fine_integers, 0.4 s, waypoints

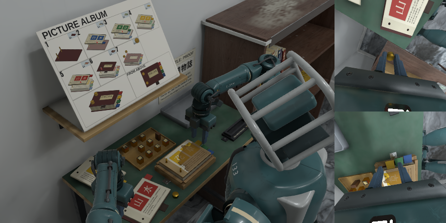R 366 -207 73, 0 0 -100, -99 17 0, 40. L 398 252 106, -1 0 -100, -99 -14 1, 21. Base. Camera -75 708 970, 43 -67 -61, -84 -54 0
36553,-20691,7302,20182,-24019,1,4028,39770,25155,10557,23657,-20598,-195,2068,0,0,0

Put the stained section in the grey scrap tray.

36557,-20692,5245,20228,-23874,-17,4028,39770,25148,10564,23656,-20597,-198,0,3,6,1
